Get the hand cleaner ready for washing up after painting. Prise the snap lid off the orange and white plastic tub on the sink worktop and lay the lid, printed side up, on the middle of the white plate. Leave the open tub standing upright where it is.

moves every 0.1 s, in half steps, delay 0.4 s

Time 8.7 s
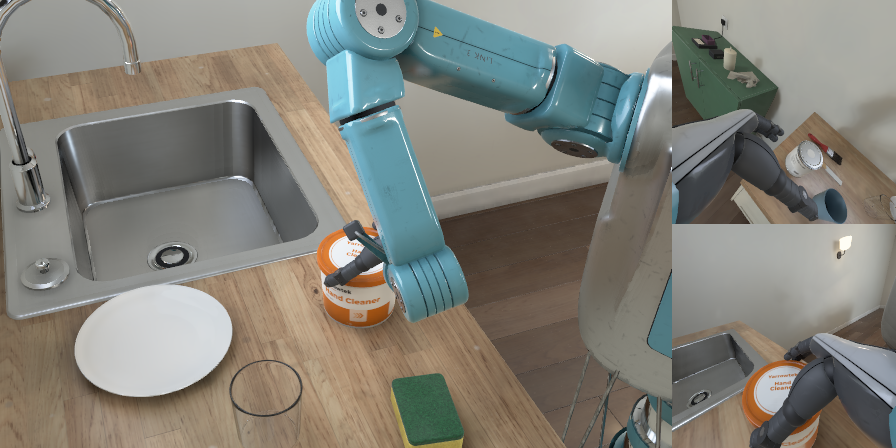C538 R511667448440565547557494582096t513485621i521603624m503613622e509584441 L598615319423548543528465589096t515512623i521394624m504394625e684642331

R499478497503500497500t499513502i500495501m501490501
R498480499505500498500t499491498i500512496m500505499
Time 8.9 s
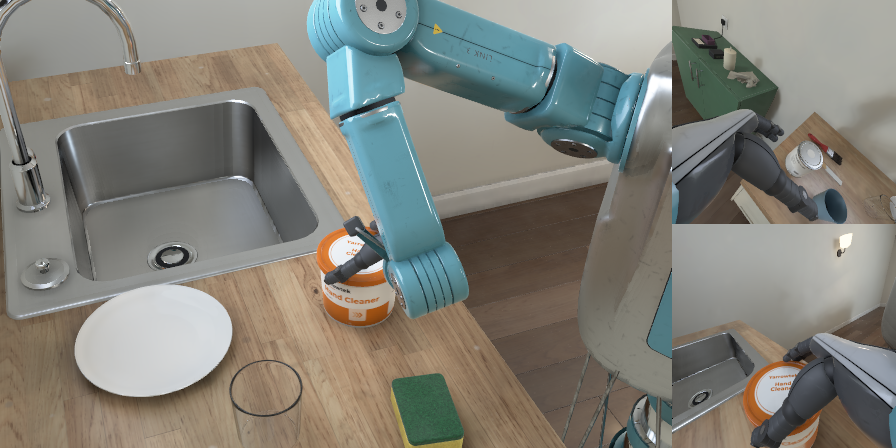C538 R511666449439564546557495582096t515486621i521598626m502612624e510583442 L598615319423548543528465589096t515512623i521394624m504394625e684642331

R500482500505500498500t499488498
R500488500
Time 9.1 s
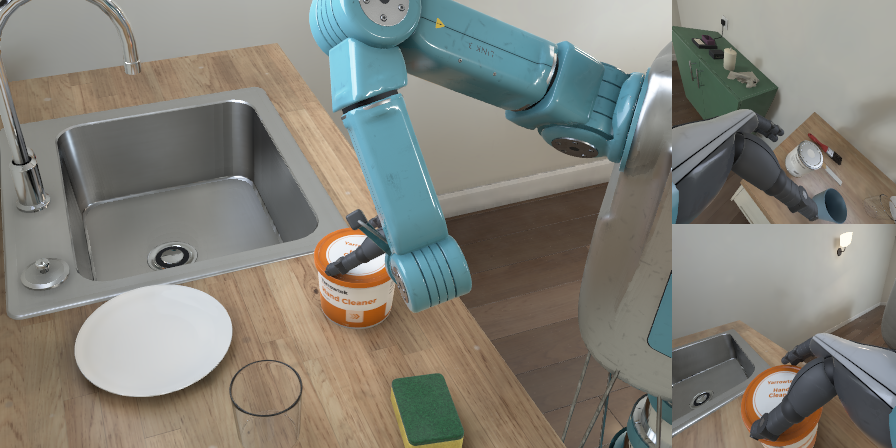C538 R511663449439565546557495582087t516496624i521594628m504602626e510582444 L598615319423548543528465589096t515512623i521394624m504394625e684642331

Rt500495499
hold
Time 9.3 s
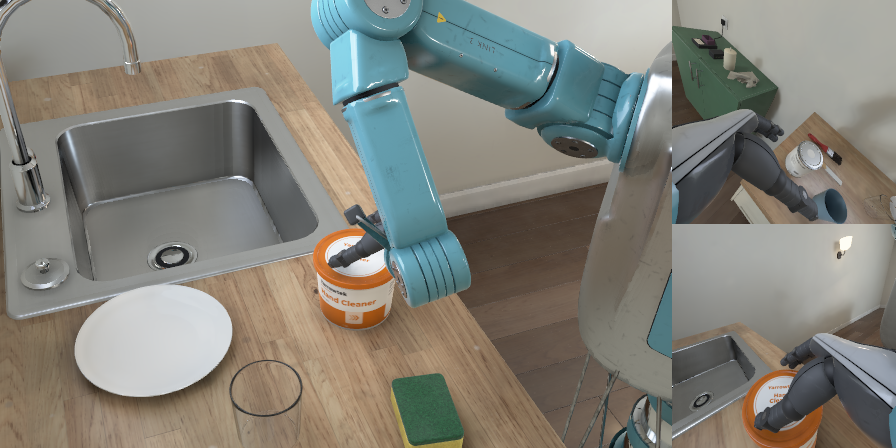C538 R511661448440564547557493582082t516500625i521594627m504599626e511580444 L598615319423548543528465589096t515512623i521394624m504394625e684642331

R500500500t500498499i500502499m500502499
R497502497503500497500t500492496i500508496m500508496
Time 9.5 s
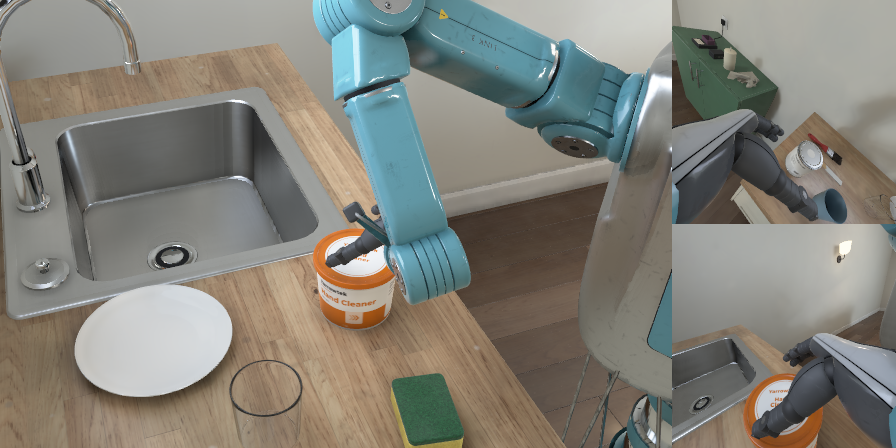C538 R511660449440564548557492582096t515488623i521605624m504606625e511580444 L598615319423548543528465589096t515512623i521394624m504394625e684642331

R492504493508500495500t500492496i500509496m500507496
R491504495t500493496i500506497
R494502498503500499500t500494496i500507495m500507495
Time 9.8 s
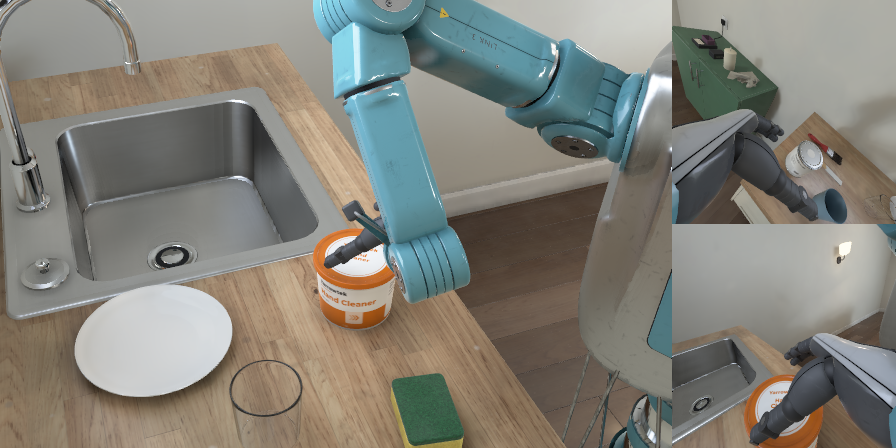C538 R511660449440564548557492582096t515487623i521606624m504607625e511580445 L598615319423548543528465589096t515512623i521394624m504394625e684642331

Rt499489492i500511491m500511491
Rt499490493m500511492
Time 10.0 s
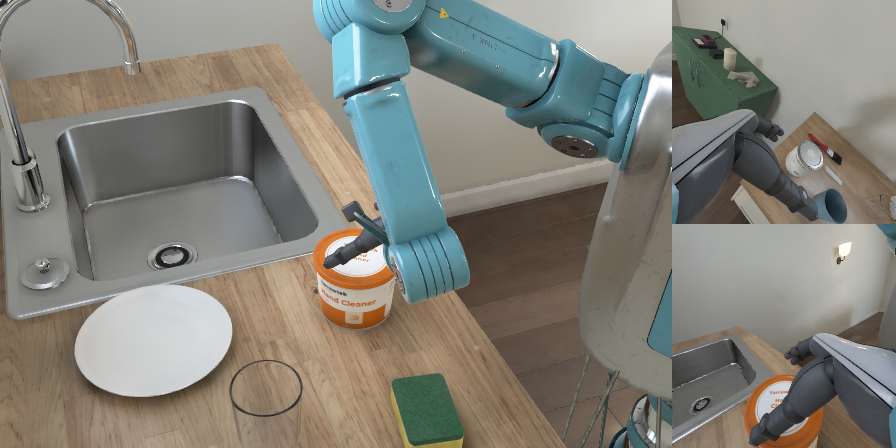C538 R511660448441564549557489581096t515483621i521610622m504611623e511581443 L598615319423548543528465589096t515512623i521394624m504394625e684642331

Rt500493495
hold
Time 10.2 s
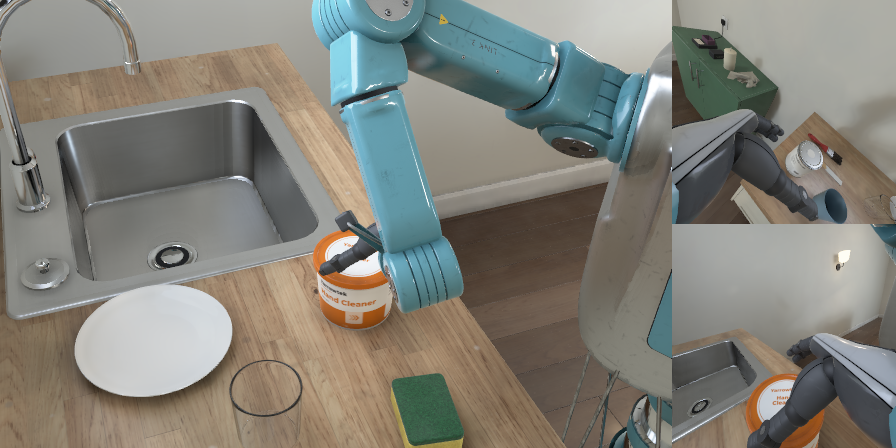C538 R510660448442564551557487581096t515479619i521614620m504614621e511581442 L598615319423548543528465589096t515512623i521394624m504394625e684642331

R500510500t501499499
R500524500i500499501m500500501
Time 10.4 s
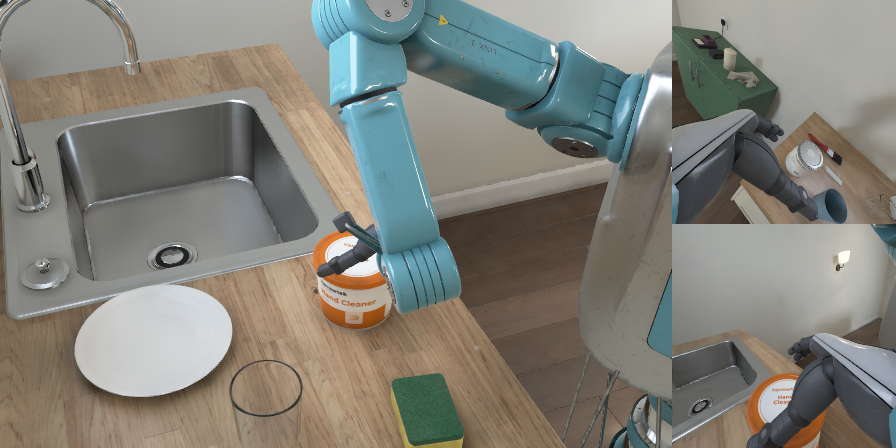C538 R510660448442564551557487581096t515472615i521621614m504621615e511581442 L598615319423548543528465589096t515512623i521394624m504394625e684642331

R500530500
R500528500t500501501m500498501
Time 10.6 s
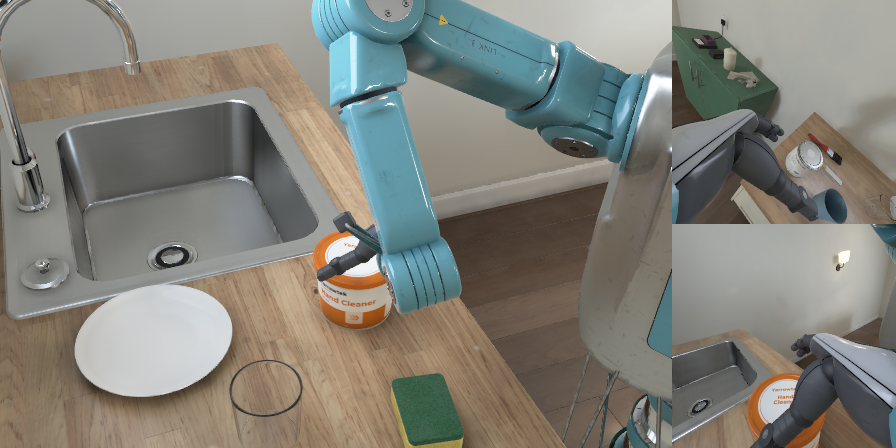C538 R510660448442564551557487581096t515469612i521625611m504625613e511581442 L598615319423548543528465589096t515512623i521394624m504394625e684642331

R500522500t500502502
R500516500t500501501
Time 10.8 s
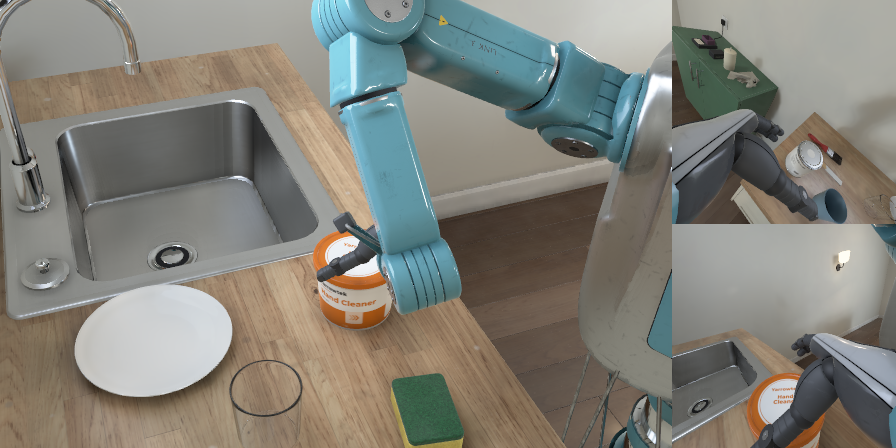C538 R510662448442564551557487581096t515468611i521625611m504626612e510583441 L598615319423548543528465589096t515512623i521394624m504394625e684642331

R500508500
hold
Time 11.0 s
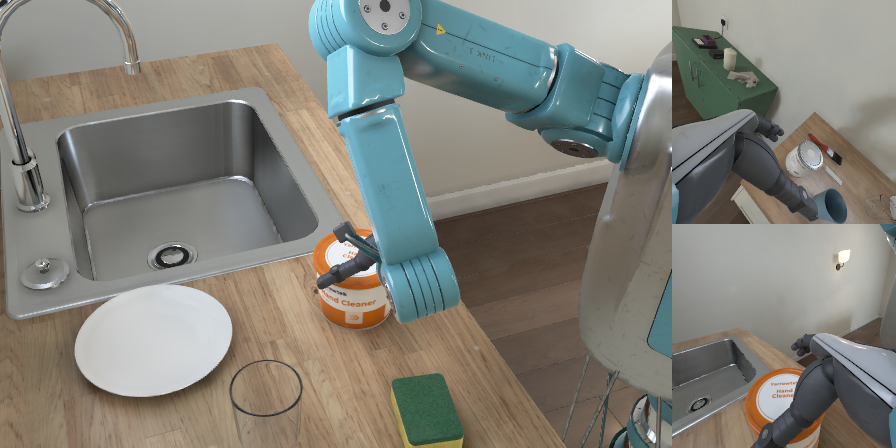C538 R510665448442564551557487581096t515468611i521624612m504626613e510585439 L598615319423548543528465589096t515512623i521394624m504394625e684642331

hold
Rt500502501i500497502m500498502
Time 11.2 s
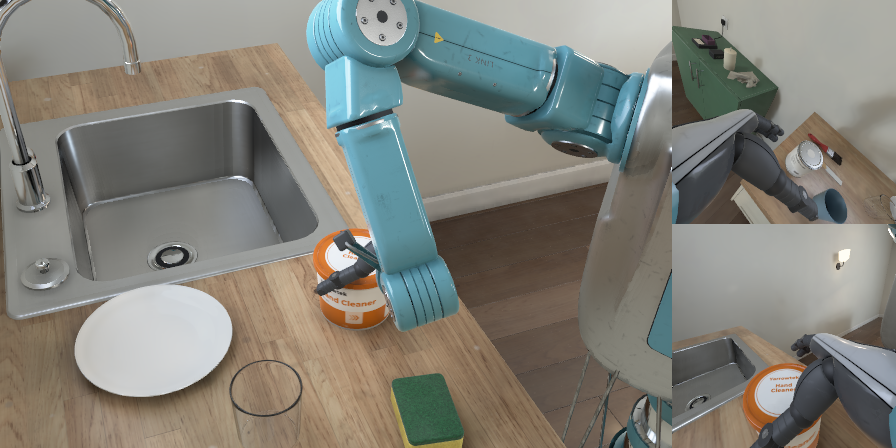C538 R510667448442564551557487581096t515470612i521624612m504624613e509586438 L598615319423548543528465589096t515512623i521394624m504394625e684642331

R500502500t500503502m500499501
Rt500499499i500500501
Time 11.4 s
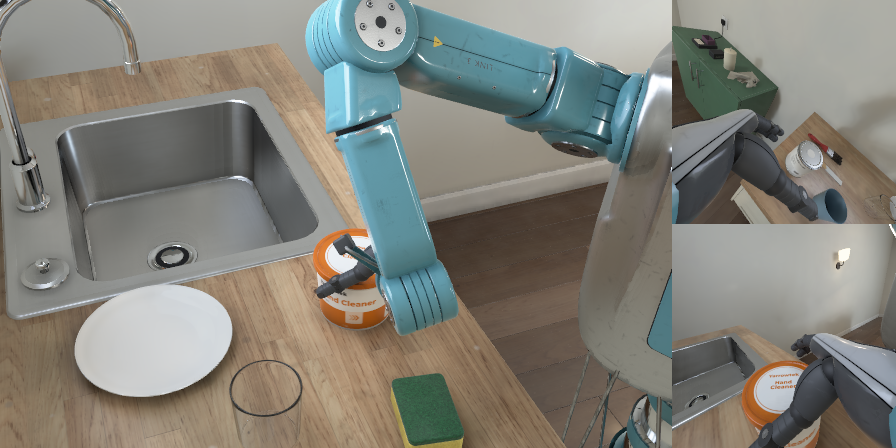C538 R510668448442564551557487581096t515469612i521624612m504624613e509586438 L598615319423548543528465589096t515512623i521394624m504394625e684642331

Rt500501500i500499500m500499500
Rt500508504i500494502m500496501
Rt500502501i500496503m500497502
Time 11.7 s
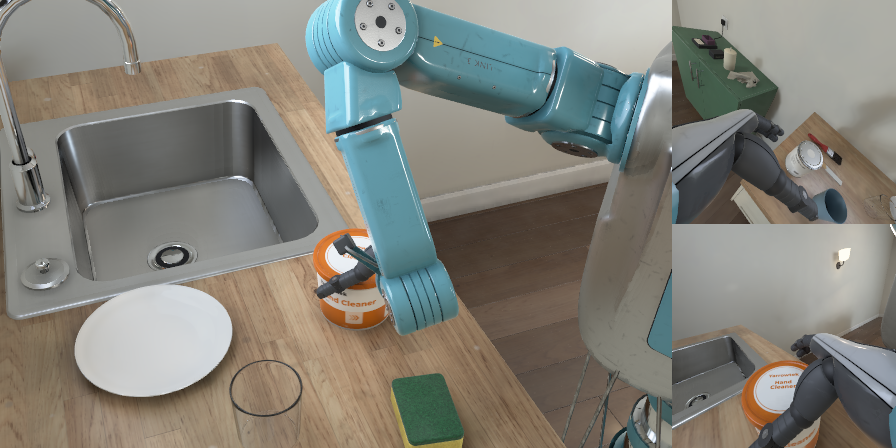C538 R510668448442564551557487581096t516471613i521622613m504623615e509586438 L598615319423548543528465589096t515512623i521394624m504394625e684642331

Rt500498499i500492506m500492506
Rt499494497i500493506m500490508
Ri500489507m500489507
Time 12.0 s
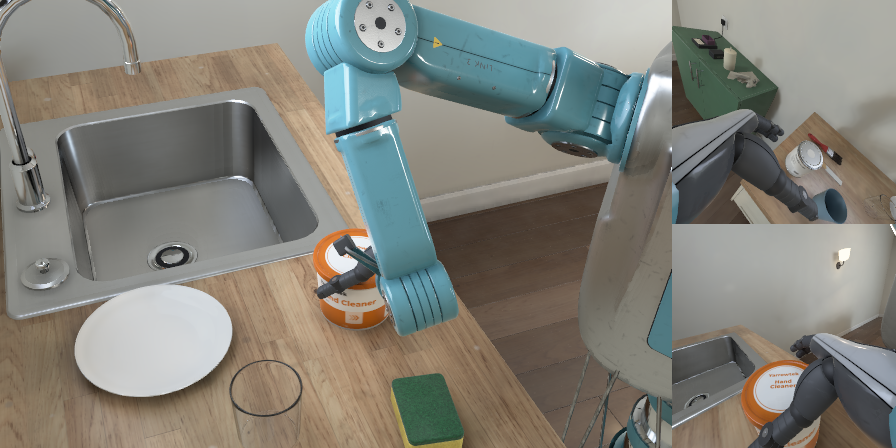C538 R510668448442564551557487581096t515470612i521622614m504622615e509586438 L598615319423548543528465589096t515512623i521394624m504394625e684642331

Rt500502501i500495503m500499500
Rt500514507i500493502m500498499
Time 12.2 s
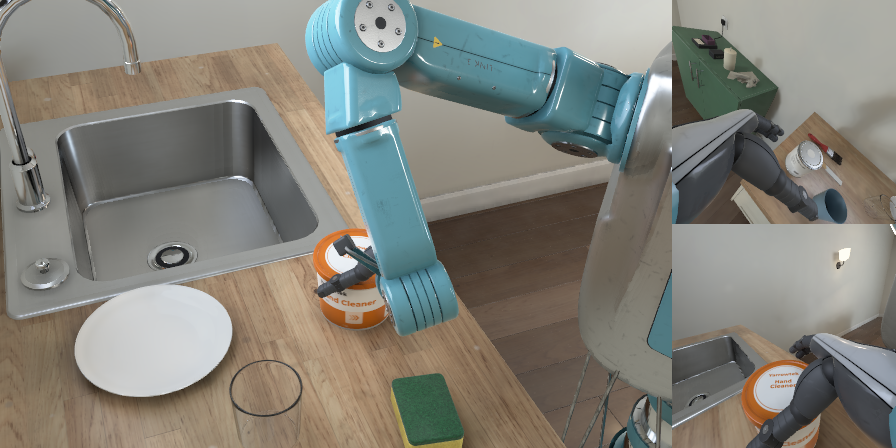C538 R510668448442564551557487581096t516473614i521618616m504620616e509586438 L598615319423548543528465589096t515512623i521394624m504394625e684642331

Rt501525511i500487502m500493500
Rt501529510i500483502m500490501
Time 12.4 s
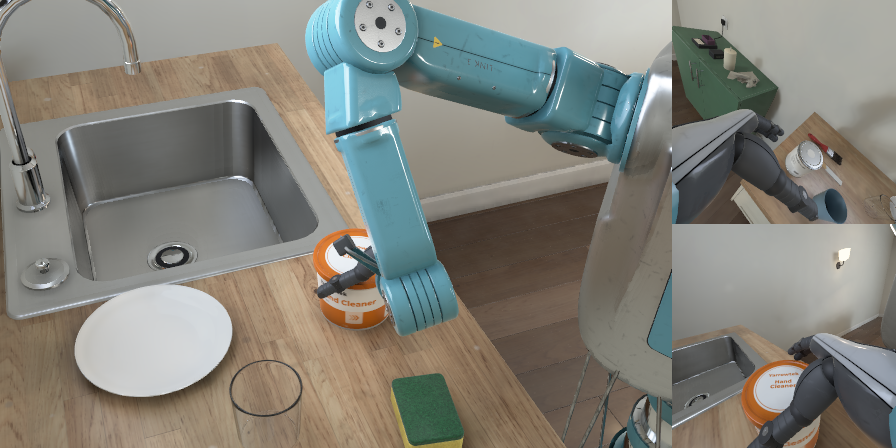C538 R510668448442564551557487581096t515470612i521613620m504613621e509586438 L598615319423548543528465589096t515512623i521394624m504394625e684642331

Rt501523506i500487502
Rt500527505i500480505m500480505
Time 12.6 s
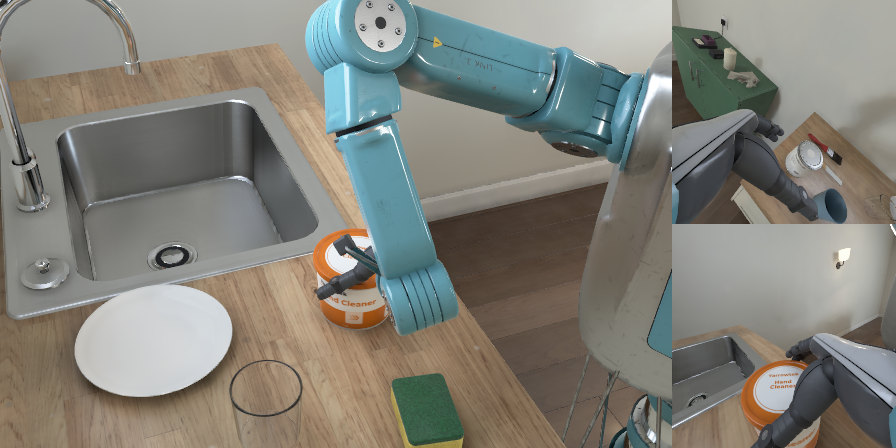C538 R510668448442564551557487581096t515471613i521609622m504612622e509586438 L598615319423548543528465589096t515512623i521394624m504394625e684642331

R500500500t500529504
R500502500497500501500t500529505i500479505m500480505
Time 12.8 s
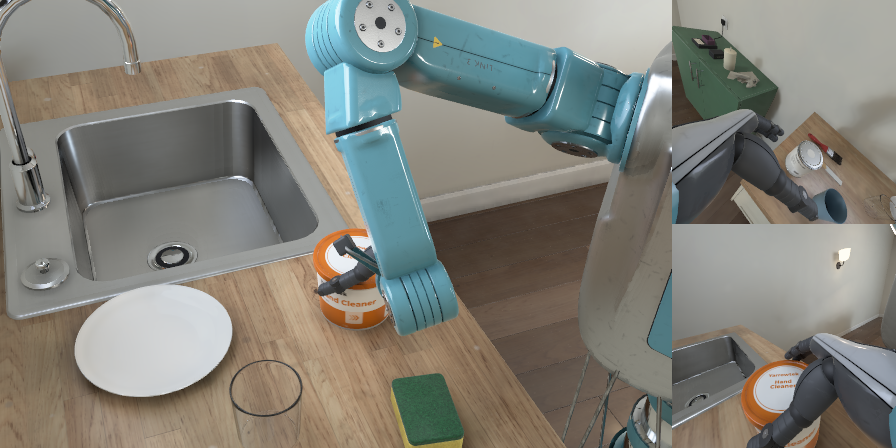C538 R510668448442564551557487581096t515483619i521601624m504611621e509586438 L598615319423548543528465589096t515512623i521394624m504394625e684642331

R498504499494500504500t500527504i499482503
R498504499492500504500t499525504i499483503m500481503
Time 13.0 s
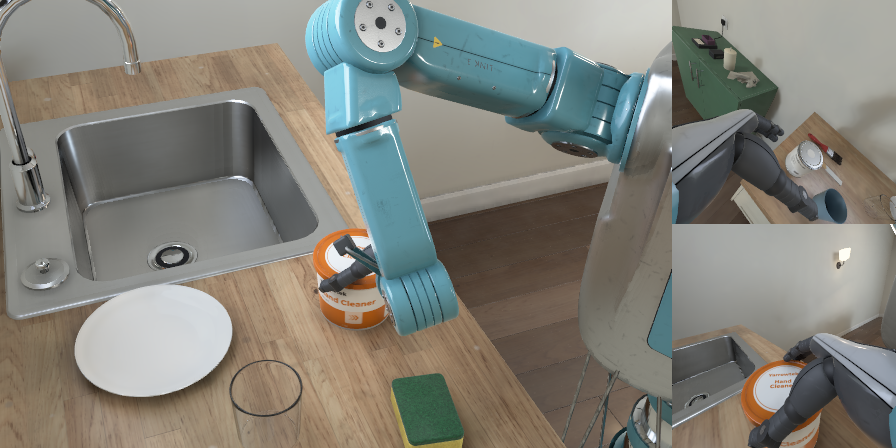C538 R510668448442564551557487581096t516485620i521601624m504611621e509586438 L598615319423548543528465589096t515512623i521394624m504394625e684642331

R498504499492500504500t500524504i499485502m500482502
R498504499492500505500t500522504
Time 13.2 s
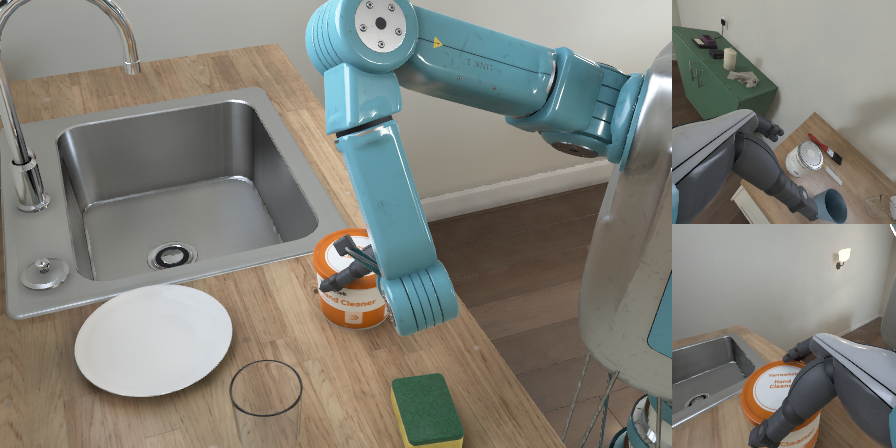C538 R510668448442564551557487581096t515485621i521599626m504611623e509586438 L598615319423548543528465589096t515512623i521394624m504394625e684642331

R498502499491500507500i498485502
R498500499489500507500t502520504i497486503
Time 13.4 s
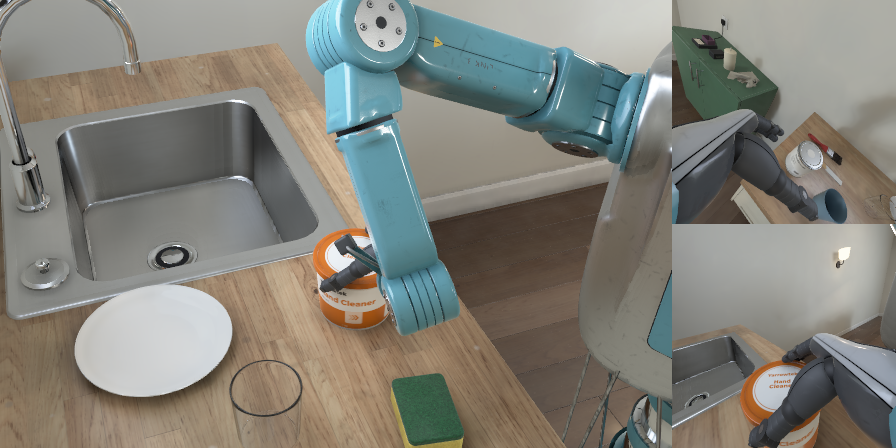C538 R510668448441564550557489581096t515485621i522599626m504611624e509586438 L598615319423548543528465589096t515512623i521394624m504394625e684642331

R496500499489498507500t504519504i497487503m498482503
R498500499489498507500t506517504
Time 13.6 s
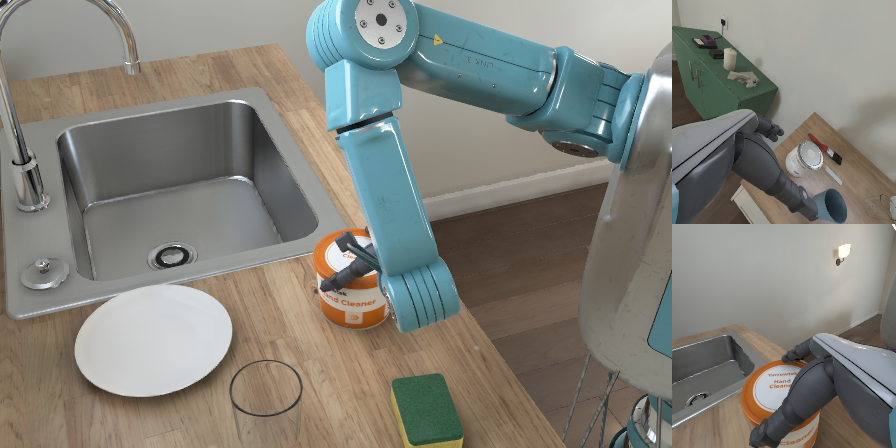C538 R510668447441564550557490581096t514485621i522599626m505611624e509585439 L598615319423548543528465589096t515512623i521394624m504394625e684642331

R498500499489500507500t507518504
Rt506519504i497491502m499480503
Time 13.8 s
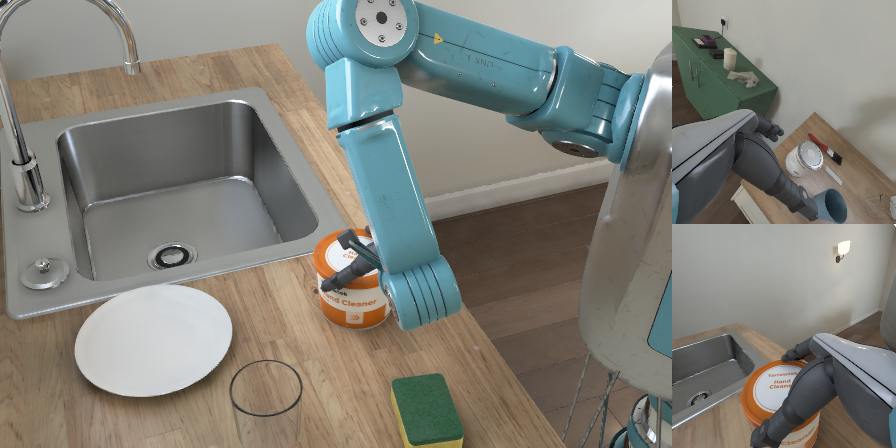C538 R510668448440564549558492581096t512485621i523599626m506611624e509585440 L598615319423548543528465589096t515512623i521394624m504394625e684642331

Ri497493501m499480502
hold
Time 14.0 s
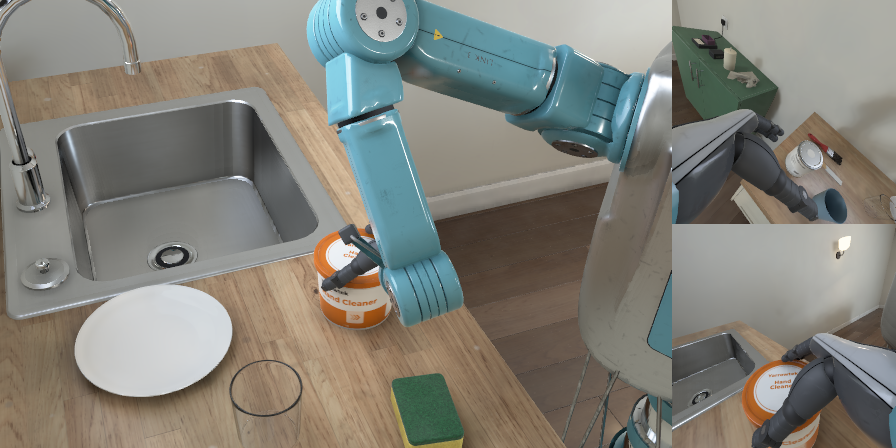C538 R510667448439564547557494582096t512485621i523598627m505611624e510584441 L598615319423548543528465589096t515512623i521394624m504394625e684642331

Rt505518503i497492501
R495506496492500504500t505527504i497485502m499476503
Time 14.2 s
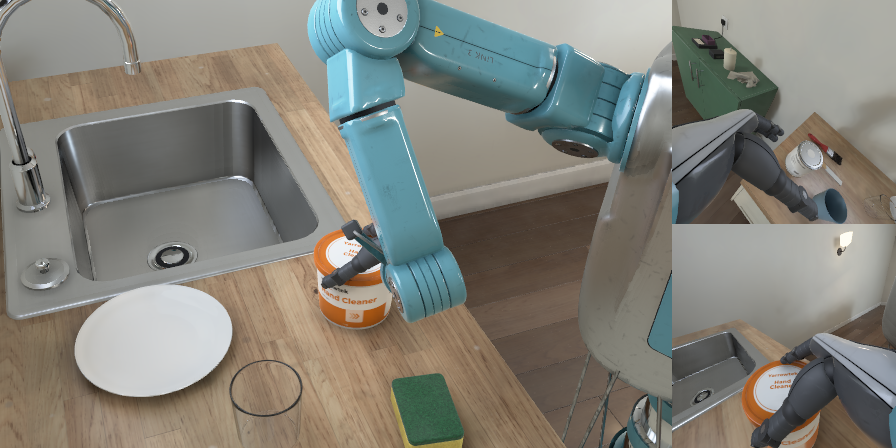C538 R510667448439564546557496582096t514486621i523595627m505612624e510584441 L598615319423548543528465589096t515512623i521394624m504394625e684642331

R494506493490500505500t505528504i497483502
R495508492489500507500t505529504i496482502m499474502
